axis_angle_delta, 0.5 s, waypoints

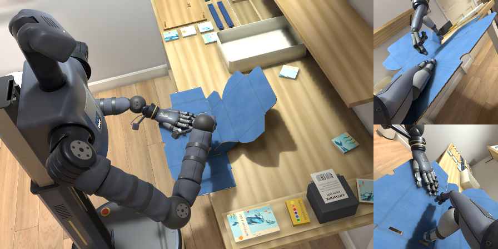R 462 56 821, 14 0 -99, 3 100 0, 85, tips 15 -3 124, 24 97 125, 7 96 125, -10 40 66, -21 39 60. L 374 179 728, 37 -19 -91, -80 44 -41, 30, tips 55 -104 74, 27 -143 97, 4 -153 102, -18 -145 97, -40 -123 85. Base. Camera 350 -924 2030, 3 66 -75, 97 -19 -13

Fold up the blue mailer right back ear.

right position: 0.1 0.0 -3.6; rotation: 0.74 -0.57 -0.35 0.2; thumb: 0.0 0.0 0.0; index: 0.0 0.0 0.0; middle: 0.0 0.0 0.0; ring: 0.0 0.0 0.0; little: 0.0 0.0 0.0
left position: -0.4 0.3 -1.2; rotation: 0.37 0.93 -0.03 3.1; gripper: 1.4; thumb: 0.0 0.0 0.0; index: -0.1 0.7 0.7; middle: -0.1 1.4 1.3; ring: 0.0 0.3 0.4; little: 0.0 0.0 0.0
base: 0.0 0.0 0.1
